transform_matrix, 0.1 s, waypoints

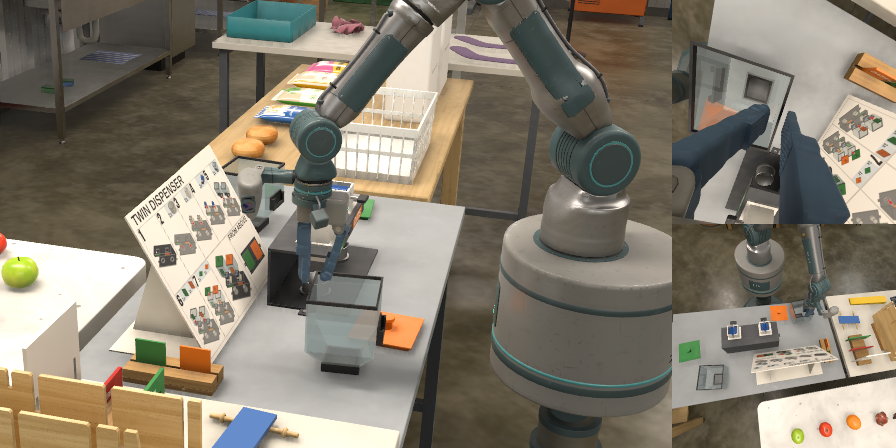R 442 313 174, 1 1 -100, 96 28 1, 19. Base. Camera -145 1697 888, 34 -86 -38, -92 -38 4
matrix: -0.279 0.960 0.006 0.442 0.960 0.279 0.007 0.313 0.005 0.008 -1.000 0.174; gripper: 0.019
base: 0.000 0.000 0.000

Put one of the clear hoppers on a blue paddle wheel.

matrix: -0.279 0.960 0.006 0.443 0.960 0.279 0.006 0.312 0.004 0.008 -1.000 0.165
base: 0.001 -0.001 0.000
